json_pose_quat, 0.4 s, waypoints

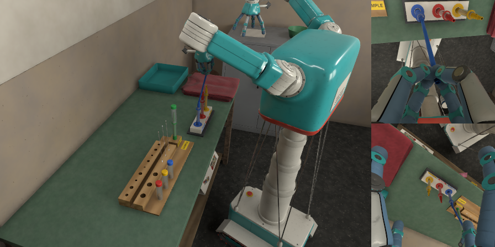R 359 -110 477, 0 0 -100, -19 98 0, 126, tips 0 -73 123, 72 0 123, 0 72 123, -72 0 123. L 405 175 346, 2 -20 -98, 90 -42 10, 0, tips 0 6 122, 2 0 120, 0 -5 121, -12 0 125. Base. Camera -255 1131 903, 51 -63 -59, -78 -63 -1
{"right": {"position": [0.359, -0.110, 0.477], "rotation": [0.001, -0.094, 0.996, -0.002], "gripper": 0.126, "thumb": [0.000, -0.073, 0.123], "index": [0.072, 0.000, 0.123], "middle": [0.000, 0.072, 0.123], "ring": [-0.072, 0.000, 0.123]}, "left": {"position": [0.405, 0.175, 0.346], "rotation": [0.090, 0.841, 0.531, -0.047], "gripper": 0.000, "thumb": [0.000, 0.006, 0.122], "index": [0.002, 0.000, 0.120], "middle": [0.000, -0.005, 0.121], "ring": [-0.012, 0.000, 0.125]}, "base": [0.000, 0.000, 0.000]}

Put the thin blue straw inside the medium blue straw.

{"right": {"position": [0.359, -0.110, 0.478]}, "left": {"position": [0.431, 0.184, 0.344], "rotation": [0.070, 0.834, 0.535, -0.117], "thumb": [0.000, -0.002, 0.118], "index": [-0.015, 0.000, 0.106], "middle": [-0.004, 0.017, 0.105], "ring": [0.019, -0.008, 0.101]}}
